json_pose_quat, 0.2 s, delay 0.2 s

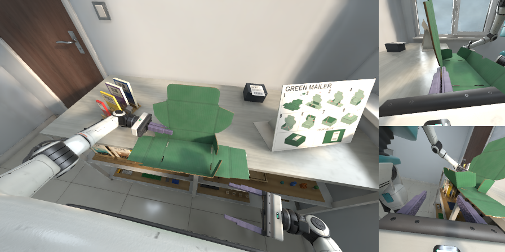R 276 -117 765, 15 98 -11, 98 -13 12, 100. L 507 180 832, 0 -99 -17, -99 -3 16, 2. Base. Head 11 49. Camera 146 15 1315, 64 13 -75, 19 -98 0
{"right": {"position": [0.276, -0.117, 0.765], "rotation": [0.404, -0.533, -0.519, -0.531], "gripper": 0.100}, "left": {"position": [0.507, 0.180, 0.832], "rotation": [0.490, 0.582, -0.497, 0.417], "gripper": 0.002}, "base": [0.000, 0.000, 0.000], "head": [0.193, 0.855]}

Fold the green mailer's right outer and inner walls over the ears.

{"right": {"position": [0.319, -0.102, 0.756], "rotation": [0.441, -0.518, -0.485, -0.550]}, "left": {"position": [0.509, 0.180, 0.828], "rotation": [0.502, 0.593, -0.485, 0.402], "gripper": 0.000}}
